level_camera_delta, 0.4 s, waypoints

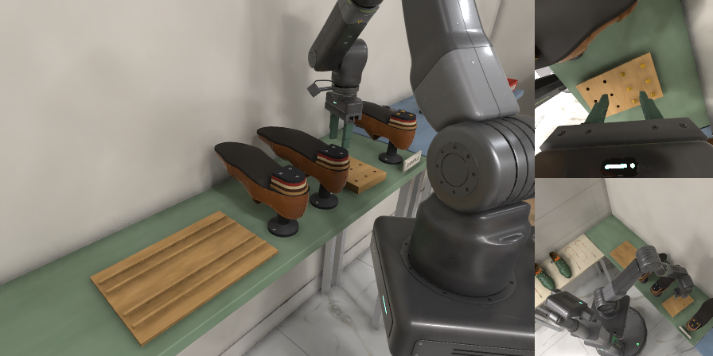R 196 415 920, -1 100 0, -35 0 94, 55. Camera 519, 0 50 86, 100 0 0

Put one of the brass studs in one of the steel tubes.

R504550515501452500500
